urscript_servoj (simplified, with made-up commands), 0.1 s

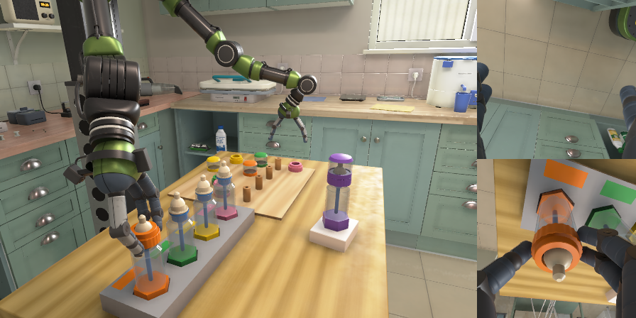R joints 52 30 68 -10 -60 -148, 490 -723 995, 18 6 -98, -21 98 2, 42, tips 0 -31 145, 12 28 147, -12 28 147. L joints 0 39 36 0 -116 0, 601 220 896, 0 0 -100, -100 0 0, 126, tips 0 75 145, 12 -74 147, -12 -74 147. Torso joints 765. Base. Camera 748 -1087 1262, -26 91 -33, 96 26 -2
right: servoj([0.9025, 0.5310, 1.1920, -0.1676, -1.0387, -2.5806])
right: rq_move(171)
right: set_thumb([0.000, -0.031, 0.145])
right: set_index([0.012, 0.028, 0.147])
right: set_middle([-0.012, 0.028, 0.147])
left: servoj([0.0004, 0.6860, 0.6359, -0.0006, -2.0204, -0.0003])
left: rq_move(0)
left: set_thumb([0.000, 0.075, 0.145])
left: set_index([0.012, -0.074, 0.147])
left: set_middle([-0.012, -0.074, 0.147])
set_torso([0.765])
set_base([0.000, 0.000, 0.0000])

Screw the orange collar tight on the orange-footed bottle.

right: servoj([0.8949, 0.5310, 1.1913, -0.2111, -1.0504, -2.5122])
right: rq_move(205)
right: set_thumb([0.000, -0.017, 0.142])
right: set_index([0.012, 0.020, 0.144])
right: set_middle([-0.012, 0.019, 0.144])
set_base([0.000, 0.000, 0.0002])
